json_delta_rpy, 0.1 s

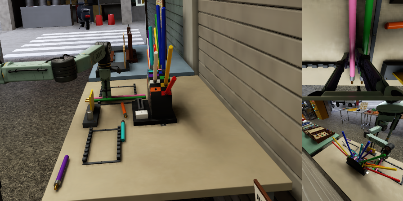R 718 219 834, 0 0 -100, -1 -100 0, 22. Base. Camera 807 -1559 1351, 7 95 -30, 99 -9 -4

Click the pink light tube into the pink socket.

{"arm": {"position": {"x": -0.1, "y": 0.2, "z": -1.8}, "grip": 0.00}}
